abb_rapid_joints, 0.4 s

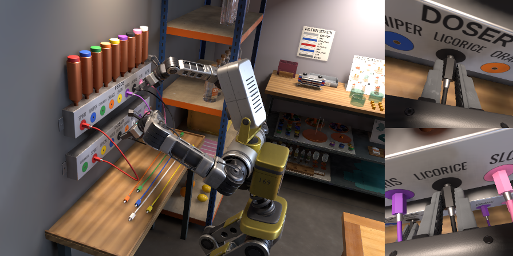R joints 127 29 -101 77 85 -70 -132, 614 -140 384, 75 4 -66, 6 -100 0, 17. L joints 115 11 -114 87 64 -60 -85, 604 5 193, 76 -3 -65, 6 -99 12, 17. Torso joints 306. Base. Camera -162 1294 1038, 29 -84 -46, -92 -37 10
T_ROB_R: MoveAbsJ [127.2,28.6,-101.1,77.4,85.3,-70.0,-132.3], vmax, fine, tool0;
T_ROB_R: g_MoveTo 17.3;
T_ROB_L: MoveAbsJ [115.1,11.0,-114.4,86.9,64.4,-60.1,-84.8], vmax, fine, tool0;
T_ROB_L: g_MoveTo 17.3;
Set_torso [306.3];
Set_base [0.0,0.0,0.0];

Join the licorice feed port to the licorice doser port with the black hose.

T_ROB_R: MoveAbsJ [126.5,28.1,-101.2,76.3,84.8,-68.9,-132.8], vmax, fine, tool0;
T_ROB_R: g_MoveTo 0.3;
T_ROB_L: MoveAbsJ [114.1,8.4,-115.3,81.4,65.6,-60.6,-90.1], vmax, fine, tool0;
T_ROB_L: g_MoveTo 0.3;
Set_base [-0.1,0.0,0.0];
